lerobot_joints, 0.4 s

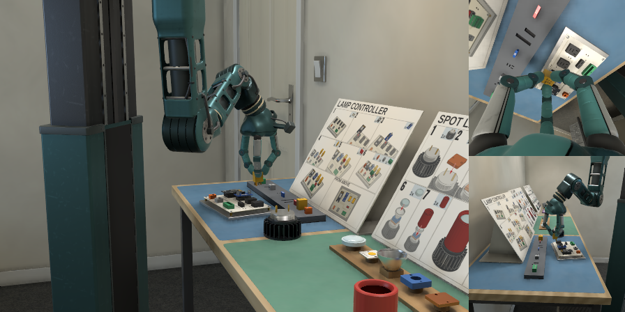R joints -86 -2 120 -27 -86 -139, 151 324 98, -2 5 -100, -77 -63 -2, 14, tips 0 -14 152, 14 8 152, -14 8 152. Torso joints 744. Base. Camera 508 -1041 378, -29 94 -17, 96 29 -1
{"j1.pos": -85.6, "j2.pos": -2.1, "j3.pos": 119.8, "j4.pos": -26.7, "j5.pos": -85.9, "j6.pos": -138.6, "grip.pos": 10, "thumb_x.pos": 0.0, "thumb_y.pos": -14.4, "thumb_z.pos": 151.9, "index_x.pos": 13.8, "index_y.pos": 8.0, "index_z.pos": 152.0, "middle_x.pos": -13.8, "middle_y.pos": 8.0, "middle_z.pos": 152.1, "t1.pos": 744.4, "forward.pos": 0.0, "left.pos": 0.0, "turn_left.pos": 0.0}

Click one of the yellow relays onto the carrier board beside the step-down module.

{"j1.pos": -85.5, "j2.pos": -6.0, "j3.pos": 122.0, "j4.pos": -24.5, "j5.pos": -87.5, "j6.pos": -141.2, "grip.pos": 0, "thumb_x.pos": 0.0, "thumb_y.pos": -4.3, "thumb_z.pos": 147.2, "index_x.pos": 0.6, "index_y.pos": 0.4, "index_z.pos": 144.6, "middle_x.pos": -0.6, "middle_y.pos": 0.4, "middle_z.pos": 144.6, "t1.pos": 744.4, "forward.pos": -0.1, "left.pos": 0.0, "turn_left.pos": 0.0}
